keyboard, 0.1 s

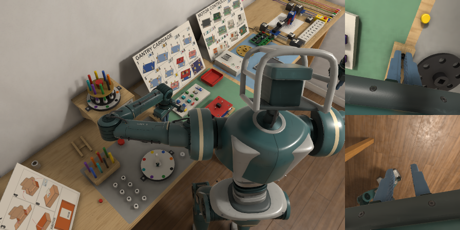R 810 972 956, -1 100 0, 96 1 -27, 30. L -40 1062 809, 0 100 0, -60 0 -80, 7. Base. Camera 1946, 0 78 62, 100 0 0

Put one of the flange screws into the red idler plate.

L> r11 x7
